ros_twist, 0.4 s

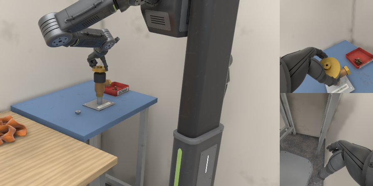R 106 -242 635, -7 36 -93, 98 -15 -13, 81, tips 13 -10 103, 18 89 104, 3 90 105, -11 90 102, -24 88 86. L 434 80 1015, 8 -37 -93, -98 -20 0, 68, tips 13 1 104, 20 -79 105, 5 -80 105, -9 -36 47, -18 -35 43. Base. Camera -701 929 1402, 67 -66 -34, -69 -72 6

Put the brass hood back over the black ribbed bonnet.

right_twist: {linear: {x: 0.000, y: 0.000, z: 0.000}, angular: {x: 0.00, y: 0.00, z: 0.00}}
right_gripper: {position: 0.081}
right_thumb: {thumb_x: 0.000, thumb_y: 0.000, thumb_z: 0.000}
right_index: {index_x: 0.000, index_y: 0.000, index_z: 0.000}
right_middle: {middle_x: 0.000, middle_y: 0.000, middle_z: 0.000}
right_ring: {ring_x: 0.000, ring_y: 0.000, ring_z: 0.000}
right_little: {little_x: 0.000, little_y: 0.000, little_z: 0.000}
left_twist: {linear: {x: -0.001, y: -0.003, z: -0.042}, angular: {x: -0.03, y: -0.01, z: 0.00}}
left_gripper: {position: 0.053}
left_thumb: {thumb_x: 0.000, thumb_y: 0.000, thumb_z: 0.000}
left_index: {index_x: 0.000, index_y: 0.000, index_z: 0.000}
left_middle: {middle_x: 0.000, middle_y: 0.000, middle_z: 0.000}
left_ring: {ring_x: 0.000, ring_y: 0.000, ring_z: 0.000}
left_little: {little_x: 0.000, little_y: 0.000, little_z: 0.000}
cmd_vel: {linear: {x: 0.000, y: 0.000}, angular: {z: 0.000}}
